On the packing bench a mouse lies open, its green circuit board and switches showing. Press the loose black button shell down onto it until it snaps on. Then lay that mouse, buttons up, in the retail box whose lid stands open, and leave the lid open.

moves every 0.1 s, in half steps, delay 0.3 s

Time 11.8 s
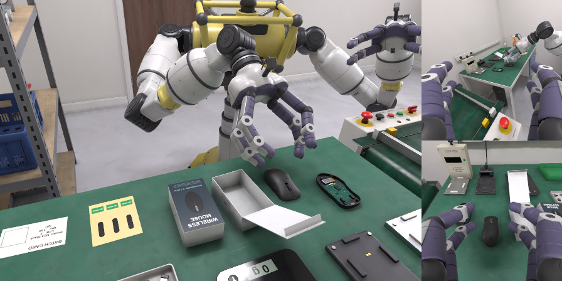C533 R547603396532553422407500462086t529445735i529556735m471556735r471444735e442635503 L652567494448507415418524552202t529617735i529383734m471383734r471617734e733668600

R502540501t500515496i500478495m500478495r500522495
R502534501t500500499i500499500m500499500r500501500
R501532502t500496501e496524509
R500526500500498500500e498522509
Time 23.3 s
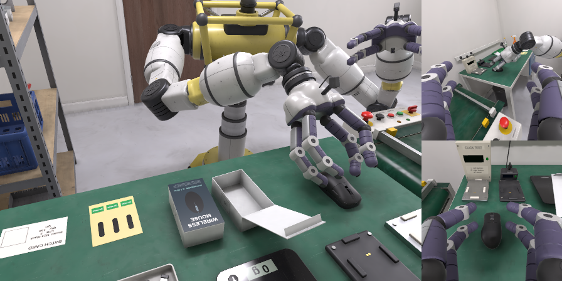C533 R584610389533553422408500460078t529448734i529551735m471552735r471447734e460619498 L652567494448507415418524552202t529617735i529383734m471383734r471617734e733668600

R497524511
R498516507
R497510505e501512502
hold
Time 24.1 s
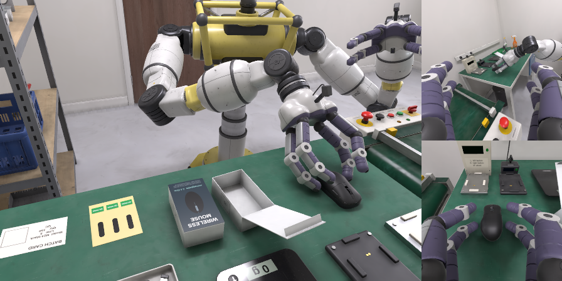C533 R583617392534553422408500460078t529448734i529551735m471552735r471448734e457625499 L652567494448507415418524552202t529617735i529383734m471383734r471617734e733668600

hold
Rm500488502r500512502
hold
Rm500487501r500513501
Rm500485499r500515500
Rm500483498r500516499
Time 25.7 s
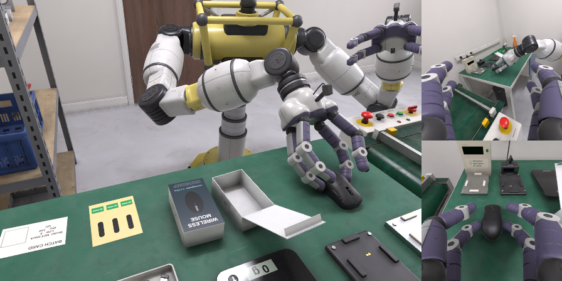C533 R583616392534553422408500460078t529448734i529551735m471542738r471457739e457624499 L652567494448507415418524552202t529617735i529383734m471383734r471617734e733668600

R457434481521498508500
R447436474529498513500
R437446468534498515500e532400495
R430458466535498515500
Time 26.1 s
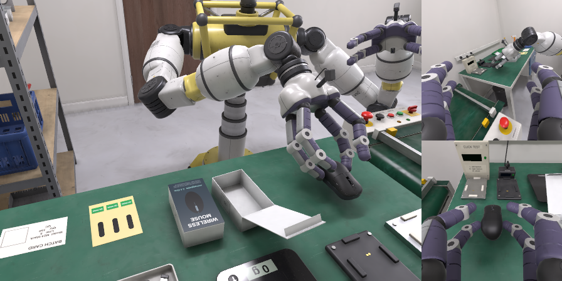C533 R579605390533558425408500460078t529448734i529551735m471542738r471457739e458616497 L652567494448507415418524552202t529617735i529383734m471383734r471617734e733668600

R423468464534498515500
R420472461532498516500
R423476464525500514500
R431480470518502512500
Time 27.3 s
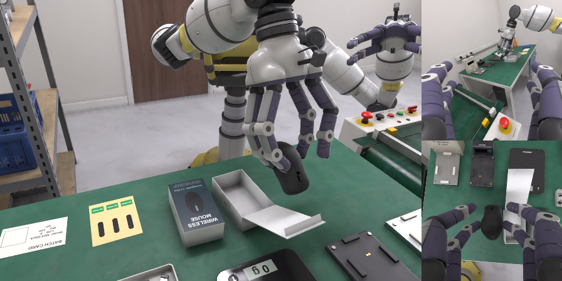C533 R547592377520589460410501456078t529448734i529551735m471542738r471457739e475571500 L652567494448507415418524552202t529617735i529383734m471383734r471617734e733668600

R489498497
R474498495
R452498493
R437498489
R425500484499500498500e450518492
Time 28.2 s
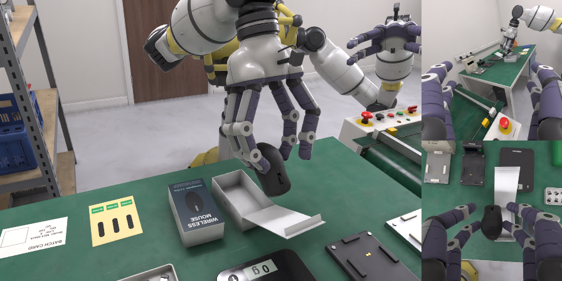C533 R535591375520589459410500456078t529448734i529551735m471542738r471457739e465573498 L652567494448507415418524552202t529617735i529383734m471383734r471617734e733668600

R484534494500500500500
R497536497
R499534498
R499534498
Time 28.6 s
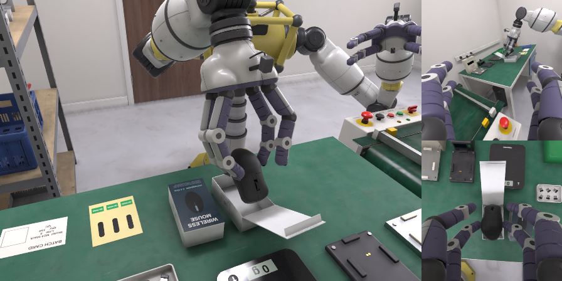C533 R524595372521589459410500456078t529448734i529551735m471542738r471457739e457578497 L652567494448507415418524552202t529617735i529383734m471383734r471617734e733668600

R501530498
R502524499
R502518499502498499500
R500512500
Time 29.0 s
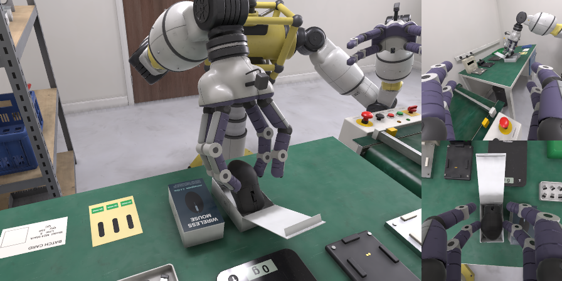C533 R523602372521589458410500456078t529448734i529551735m471542738r471457739e454584496 L652567494448507415418524552202t529617735i529383734m471383734r471617734e733668600

R499506498
hold
hold
hold
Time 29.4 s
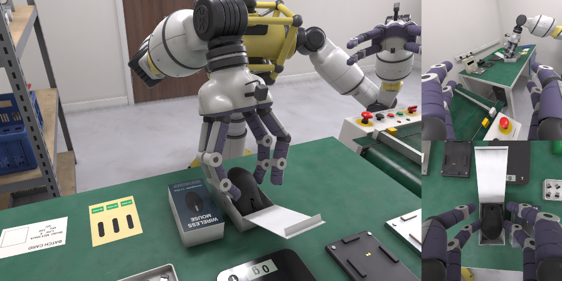C533 R523606372521589459410501455078t529448734i529551735m471542738r471457739e453586496 L652567494448507415418524552202t529617735i529383734m471383734r471617734e733668600

Rm500488498r500512498
Rm500496499r500504499
Rt500499500i500501500m500501500r500499500
Rt500496500i500504500m500503500r500497500
Rt500494500i500506500m500505499r500495499
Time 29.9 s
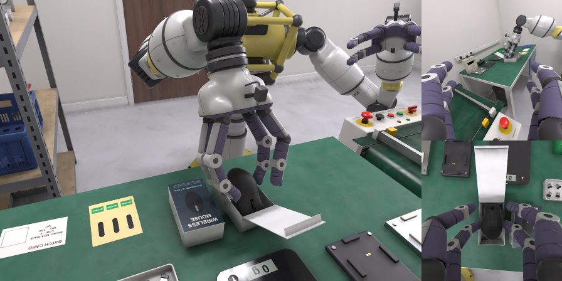C533 R523606371521589459411501455078t529448734i529551735m471542738r471457739e453586496 L652567494448507415418524552202t529617735i529383734m471383734r471617734e733668600

Rt500484500i500516500m500524497r500477497
Rt500486500m500523497r500477497
Rt500493500i500507500m500516497r500485497
Rt500502500m500504498r500496498
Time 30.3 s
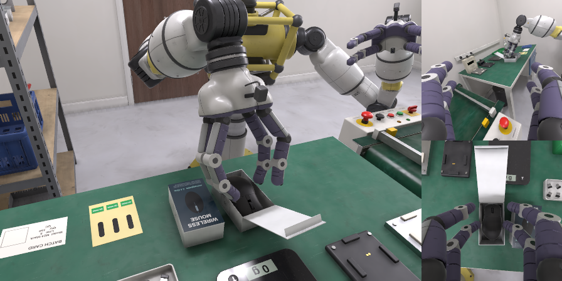C533 R523606371521589459411501455085t529444734i529555735m471546738r471454739e453586496 L652567494448507415418524552202t529617735i529383734m471383734r471617734e733668600

Rt500503500m500499499r500501499
Ri500499500
hold
hold
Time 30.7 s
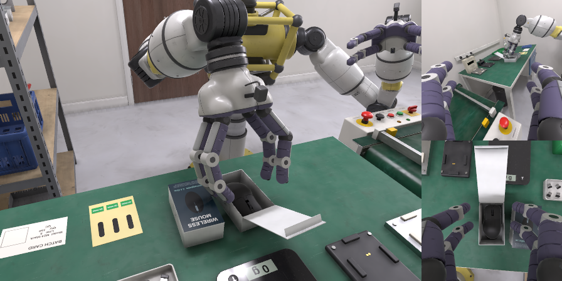C533 R523606371521589459411501455108t529433734i529566735m471567735r471433735e453586496 L652567494448507415418524552202t529617735i529383734m471383734r471617734e733668600

hold
R501498502r500501500
R499488504
R498476507
R496462507e503484503
R495454510498502499500e502484499
R494446516493504498500
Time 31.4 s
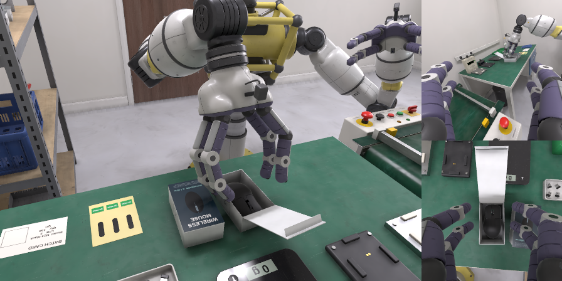C533 R523605372521589459410501455106t529434734i529566735m471566735r471434735e453586496 L652567494448507415418524552202t529617735i529383734m471383734r471617734e733668600

R495432520487506498500
R492430529481510493500
R493438533476512490500
R489444543471514487500
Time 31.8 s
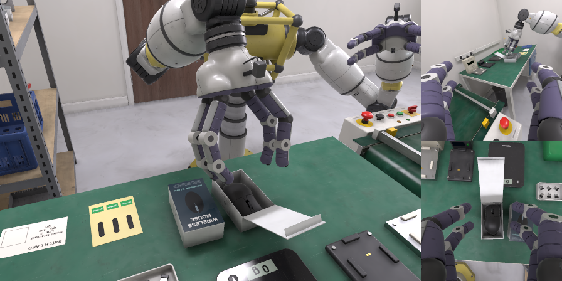C533 R522594374521587455410500457106t529434734i529566735m471566735r471434735e452583497 L652567494448507415418524552202t529617735i529383734m471383734r471617734e733668600

R492440550468514489500e427554508
R490444553471512487500
R491452548476510490500
R490460538483508492500
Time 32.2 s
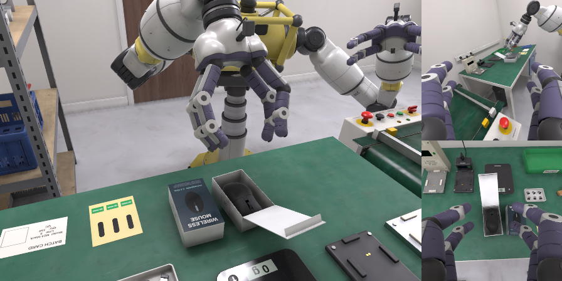C533 R521580381521575437406499467106t529434734i529566735m471566735r471434735e438589497 L652567494448507415418524552202t529617735i529383734m471383734r471617734e733668600

R495474526491504496500
R496488509
hold
hold
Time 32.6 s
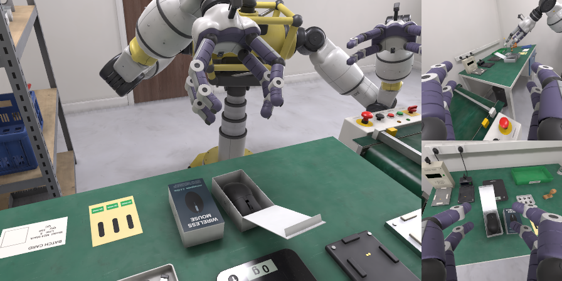C533 R519570390520561424403500474106t529434734i529566735m471566735r471434735e427597499 L652567494448507415418524552202t529617735i529383734m471383734r471617734e733668600

hold
hold
hold
hold
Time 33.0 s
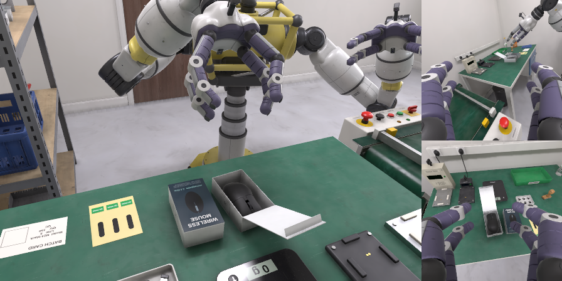C533 R518569391520562424403500474106t529434734i529566735m471566735r471434735e426596500 L652567494448507415418524552202t529617735i529383734m471383734r471617734e733668600

hold
hold
hold
hold
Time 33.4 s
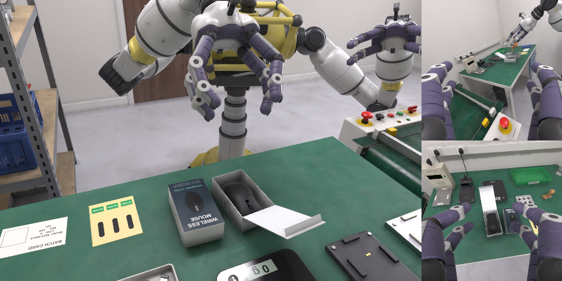C533 R518569391520562424403500474106t529434734i529566735m471566735r471434735e426596500 L652567494448507415418524552202t529617735i529383734m471383734r471617734e733668600

hold
hold
hold
hold
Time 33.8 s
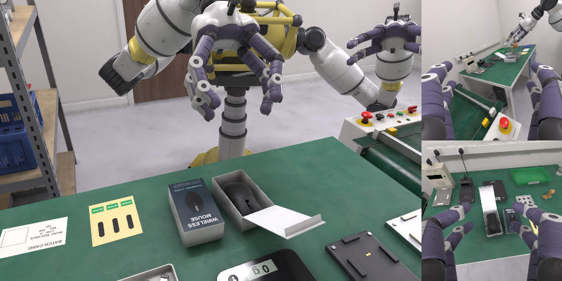C533 R518569391520562424403500474106t529434734i529566735m471566735r471434735e426596500 L652567494448507415418524552202t529617735i529383734m471383734r471617734e733668600

done
